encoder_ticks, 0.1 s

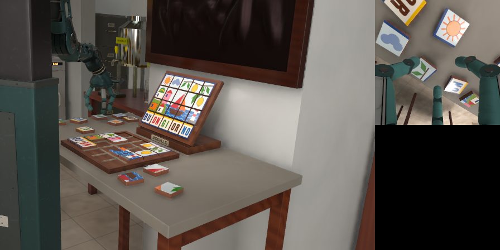R joints -8 7 79 -26 -54 -138, 475 16 856, 0 0 -100, -91 42 0, 74, tips 0 -46 153, 39 23 153, -39 23 153. Torso joints 841. Base. Camera -957 -653 1195, 95 19 -24, 21 -97 6
1959,2128,2944,1757,1437,478,74,0,-46,153,39,23,153,-39,23,153,841,0,0,2048

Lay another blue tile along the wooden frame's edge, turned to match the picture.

1958,2173,2860,1832,1528,343,74,0,-45,153,39,23,153,-39,23,153,841,0,0,2048
